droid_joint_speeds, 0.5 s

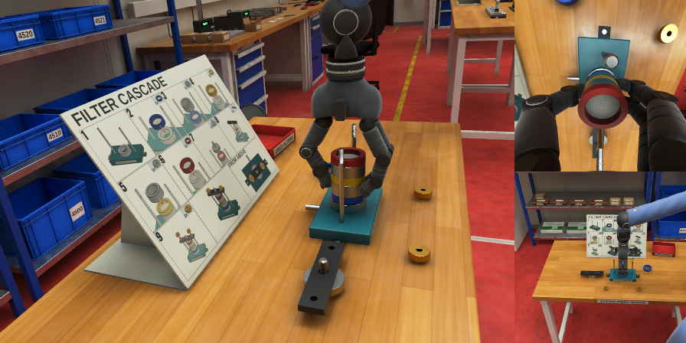R joints 110 23 -119 96 -67 15 12, 804 -85 916, 0 0 -100, -86 51 0, 49, tips 0 -36 176, 15 36 178, -15 35 178. Torso joints 657. Base. Camera 1040 574 1254, -11 -90 -41, -98 16 -9

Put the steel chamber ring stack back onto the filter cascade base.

[0.00, -0.01, 0.00, 0.00, 0.00, -0.01, 0.00, 0.65, 0.000, -0.036, 0.009, 0.000, 0.028, 0.005, 0.000, 0.030, 0.005, 0.000, 0.000, 0.000, 0.000]
